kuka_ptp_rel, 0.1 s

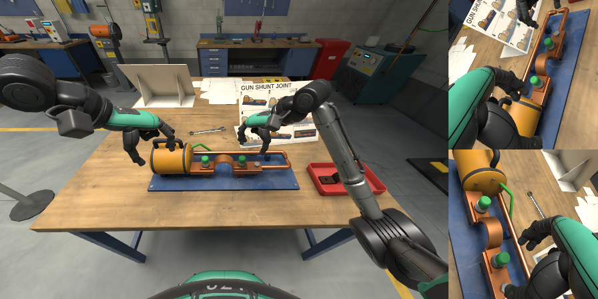R joints 37 25 -22 118 49 -97 0, 454 -90 193, -1 0 -100, 71 71 0, 59, tips 15 10 124, 24 84 126, 6 84 125, -10 41 63, -21 39 57. L joints 87 81 -71 136 92 -64 13, 365 172 251, -1 -1 -100, -72 70 0, 60, tips 15 -9 124, 24 -84 126, 6 -84 125, -10 -40 66, -21 -39 60. Torso joints 333. Base. Head 0 42. Camera 103 1 521, 71 0 -70, 0 -100 0

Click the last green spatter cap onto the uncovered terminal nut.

R: PTP_REL {A1 -0.55, A2 2.59, A3 1.98, A4 2.82, A5 3.09, A6 -1.05, A7 1.20}
R: GRIP(60.1)
